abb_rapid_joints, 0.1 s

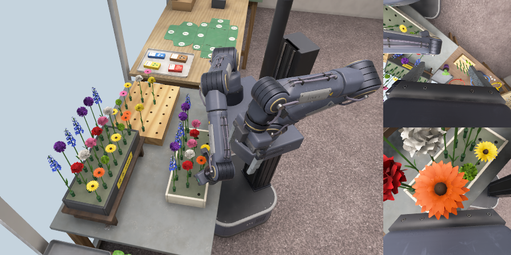R joints -57 87 7 57 -37 85 -24, 340 190 873, 12 -53 -84, -97 -23 1, 14. L joints -26 -21 -25 100 -29 88 -1, 300 371 1234, 19 0 -98, 0 100 0, 110. Torso joints 576. Base. Camera 624 773 1914, -25 -61 -75, -93 37 1
T_ROB_R: MoveAbsJ [-57.3,87.4,7.3,57.1,-36.6,85.0,-24.2], vmax, fine, tool0;
T_ROB_R: g_MoveTo 13.7;
T_ROB_L: MoveAbsJ [-26.4,-21.4,-24.6,100.3,-29.0,88.4,-1.4], vmax, fine, tool0;
T_ROB_L: g_MoveTo 110.0;
Set_torso [576.2];
Set_base [0.0,0.0,0.0];

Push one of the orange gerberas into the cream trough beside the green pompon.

T_ROB_R: MoveAbsJ [-57.4,88.5,6.9,57.0,-36.9,84.3,-23.6], vmax, fine, tool0;
T_ROB_R: g_MoveTo 13.1;
Set_base [-0.1,0.0,0.0];
